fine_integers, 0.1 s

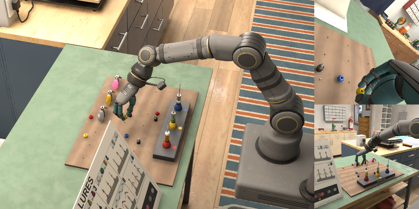R 566 73 66, 1 0 -100, 65 76 1, 7, tips 12 30 104, 20 51 106, 5 47 105. Base. Camera 215 1253 1232, 15 -72 -67, -97 -23 3
56631,7283,6607,10813,29447,75,670,1249,2984,10386,1993,5107,10560,498,4722,10490,0,0,0

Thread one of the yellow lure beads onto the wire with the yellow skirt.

50796,6437,10174,10813,29499,43,0,1349,3584,10286,1893,4607,10360,498,4566,10398,7,6,-1
